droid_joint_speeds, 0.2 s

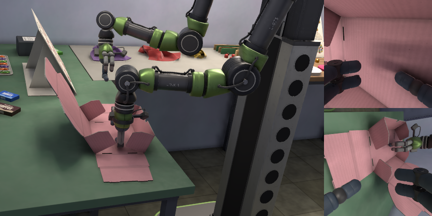R joints 28 3 99 17 -107 -105, 454 -260 128, 12 83 -54, 8 54 84, 45, tips 0 -32 129, 12 30 130, -12 30 130. L joints -18 9 79 -2 -89 -80, 490 6 23, -8 -60 -79, 12 78 -61, 45, tips 0 32 129, 12 -31 130, -12 -30 131. Torso joints 688. Base. Camera 897 1184 650, -40 -83 -38, -92 38 13

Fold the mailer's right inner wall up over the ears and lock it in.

[0.00, 0.01, -0.01, 0.00, 0.00, 0.00, 0.64, 0.000, 0.000, 0.000, 0.000, 0.000, 0.000, 0.000, 0.000, 0.000, 0.00, 0.00, 0.00, 0.00, 0.00, 0.00, 0.51, 0.000, 0.000, 0.000, 0.000, 0.000, 0.000, 0.000, 0.000, 0.000, 0.000, 0.000, 0.000, 0.00]
